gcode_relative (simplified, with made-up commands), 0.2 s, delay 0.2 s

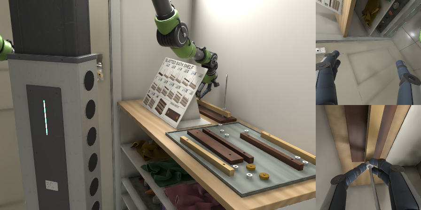R 659 -359 73, 14 36 -92, -80 59 11, 5, tips 0 -12 145, 12 10 146, -12 11 147. L 237 193 65, 75 -13 -64, -63 11 -77, 126, tips 0 75 145, 12 -74 147, -12 -74 147. Base. Camera -930 -583 475, 92 27 -28, 29 -96 2

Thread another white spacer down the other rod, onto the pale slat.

T1 G91 G1 X0.0 Y0.0 Z0.0 A0.0 B0.0 C0.0 S20.3
T1 M100 (thumb) 0.0 -12.2 3.0
T1 M100 (index) 0.0 12.3 2.1
T1 M100 (middle) 0.0 12.2 2.0
